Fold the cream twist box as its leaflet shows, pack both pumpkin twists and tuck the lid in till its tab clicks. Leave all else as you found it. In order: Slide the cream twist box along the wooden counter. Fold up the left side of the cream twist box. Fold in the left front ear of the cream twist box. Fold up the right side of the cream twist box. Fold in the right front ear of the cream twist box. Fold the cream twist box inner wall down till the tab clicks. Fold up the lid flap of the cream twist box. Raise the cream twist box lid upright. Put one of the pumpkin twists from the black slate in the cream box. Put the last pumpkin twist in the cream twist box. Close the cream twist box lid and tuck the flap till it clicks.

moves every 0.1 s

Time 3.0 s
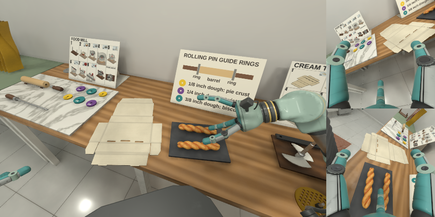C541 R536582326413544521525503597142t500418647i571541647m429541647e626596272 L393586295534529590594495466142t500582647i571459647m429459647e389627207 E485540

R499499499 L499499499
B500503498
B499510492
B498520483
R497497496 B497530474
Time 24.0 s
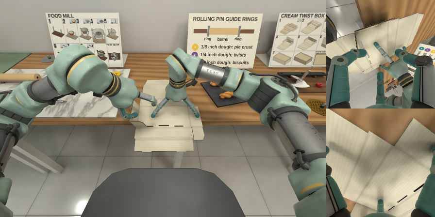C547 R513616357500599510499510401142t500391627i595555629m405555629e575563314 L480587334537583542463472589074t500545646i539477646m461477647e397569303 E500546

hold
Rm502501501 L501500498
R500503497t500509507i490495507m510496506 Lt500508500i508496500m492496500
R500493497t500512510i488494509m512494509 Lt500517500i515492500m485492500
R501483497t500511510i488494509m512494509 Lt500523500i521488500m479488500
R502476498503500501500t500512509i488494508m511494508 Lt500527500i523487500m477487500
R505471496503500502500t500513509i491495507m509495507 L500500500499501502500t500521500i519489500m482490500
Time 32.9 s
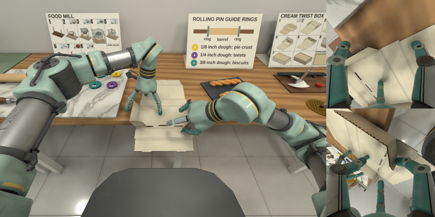C547 R514601327450577540475532409074t500455647i539523646m462523646e606587292 L479611357484598491500509600142t500582646i571459647m429459646e431551318 E500546

R492501533501520500500
R497503535500518500500i500499501
R503504531500514500500e492497507 Lm498505501
R506504524500510500500e498496503
R508504517500506500500
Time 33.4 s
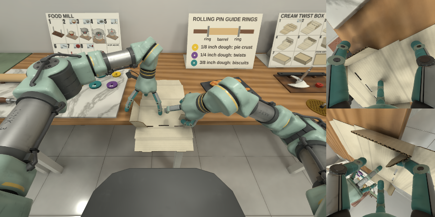C547 R515602339460577550457532416074t500455647i539523647m462523646e601585297 L479611357484598491500509600142t500582646i571459647m428459646e431551317 E500546

R507503511i500498500 Lm498506501
R505503506
R502500501
R498490495501502500500 Lm499506500
R495480489500503500500e495483511
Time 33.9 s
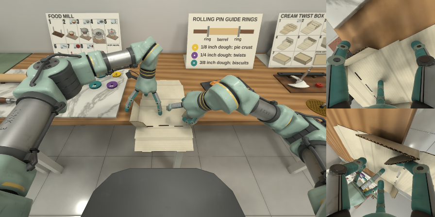C547 R516601341461577551454532417073t500455647i538522647m462523646e602584296 L479611357484598491500509600142t500582646i571459647m429459646e431551317 E500546

R496471485499502498500i501500500e495470515
R500467483497499497500e500465513 Lm499506501
R507467484494494495500 Lt500496501
R512469485493491494500
R511478489494492495500i500501500
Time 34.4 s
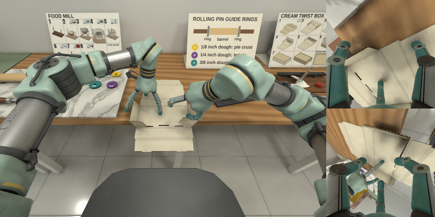C547 R518589335463581545460530413074t500455647i539522647m462523646e603570301 L479611357484598491500509600142t500582646i571459647m429459646e431551317 E500546

Lt500496502
R502496496
R500499498499499500500
R499500499
hold
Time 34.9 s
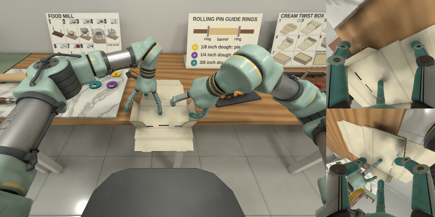C547 R519587334463583542463528411074t500455647i539523647m462523646e604567301 L479611357484598491500509600142t500582647i571459647m429459646e431551318 E500546

hold
Lm500506502
R500501497499500501500
R505504487494502504500
R511508476488504508500 Lm500507501
R516511466482506512500
R518512462480507513500
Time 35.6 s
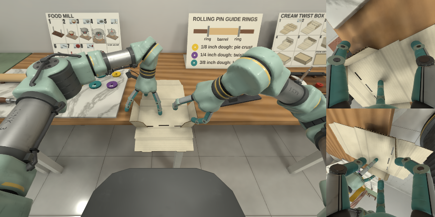C547 R522588328458584535459517411074t500455647i539523647m462523646e607571297 L479610357484598491500509600142t500582647i571459647m429459647e431551317 E500546

R518512461479507514500
R518513461479507514500
R518513461479507514500
R518514461479506514500
R516519461480506513500 Lm500507500
